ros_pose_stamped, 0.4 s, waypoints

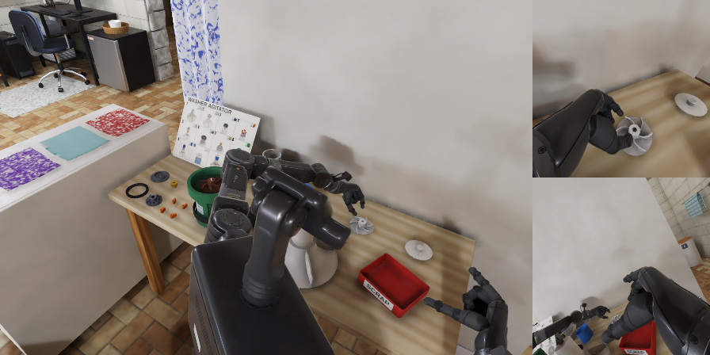R 435 -87 346, 0 98 -20, 96 6 28, 72, tips 15 -12 123, 15 106 124, 6 44 74, -10 40 67, -21 39 60. L 616 416 70, 25 -54 -81, -91 -41 0, 23, tips 15 -20 124, 15 -73 125, 6 -44 74, -10 -40 66, -22 -39 60. Base. Camera -79 -314 928, 31 73 -61, 92 -38 2
right_pose: {position: {x: 0.4353, y: -0.0866, z: 0.3461}, orientation: {x: -0.462, y: -0.623, z: -0.506, w: 0.377}}
right_gripper: {position: 0.0720}
right_thumb: {thumb_x: 0.0151, thumb_y: -0.0123, thumb_z: 0.1230}
right_index: {index_x: 0.0153, index_y: 0.1056, index_z: 0.1238}
right_middle: {middle_x: 0.0060, middle_y: 0.0438, middle_z: 0.0743}
right_ring: {ring_x: -0.0100, ring_y: 0.0400, ring_z: 0.0666}
right_little: {little_x: -0.0210, little_y: 0.0387, little_z: 0.0598}
left_pose: {position: {x: 0.6160, y: 0.4158, z: 0.0696}, orientation: {x: 0.798, y: -0.517, z: 0.262, w: 0.167}}
left_gripper: {position: 0.0233}
left_thumb: {thumb_x: 0.0149, thumb_y: -0.0202, thumb_z: 0.1241}
left_index: {index_x: 0.0152, index_y: -0.0733, index_z: 0.1250}
left_middle: {middle_x: 0.0063, middle_y: -0.0436, middle_z: 0.0740}
left_ring: {ring_x: -0.0102, ring_y: -0.0401, ring_z: 0.0659}
left_little: {little_x: -0.0217, little_y: -0.0387, little_z: 0.0595}
base: {forward: 0.0000, left: 0.0000, turn_left: 0.000}

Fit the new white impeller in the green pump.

right_pose: {position: {x: 0.4356, y: -0.0868, z: 0.3458}, orientation: {x: -0.461, y: -0.623, z: -0.507, w: 0.377}}
right_gripper: {position: 0.0717}
right_thumb: {thumb_x: 0.0149, thumb_y: -0.0120, thumb_z: 0.1231}
right_index: {index_x: 0.0156, index_y: 0.1057, index_z: 0.1242}
right_middle: {middle_x: 0.0060, middle_y: 0.0438, middle_z: 0.0742}
right_ring: {ring_x: -0.0101, ring_y: 0.0402, ring_z: 0.0664}
right_little: {little_x: -0.0207, little_y: 0.0386, little_z: 0.0598}
left_pose: {position: {x: 0.6238, y: 0.3897, z: 0.0266}, orientation: {x: 0.798, y: -0.516, z: 0.262, w: 0.166}}
left_gripper: {position: 0.0235}
left_thumb: {thumb_x: 0.0150, thumb_y: -0.0200, thumb_z: 0.1241}
left_index: {index_x: 0.0152, index_y: -0.0731, index_z: 0.1249}
left_middle: {middle_x: 0.0063, middle_y: -0.0430, middle_z: 0.0736}
left_ring: {ring_x: -0.0103, ring_y: -0.0400, ring_z: 0.0658}
left_little: {little_x: -0.0214, little_y: -0.0387, little_z: 0.0596}
base: {forward: -0.0001, left: -0.0001, turn_left: 0.000}
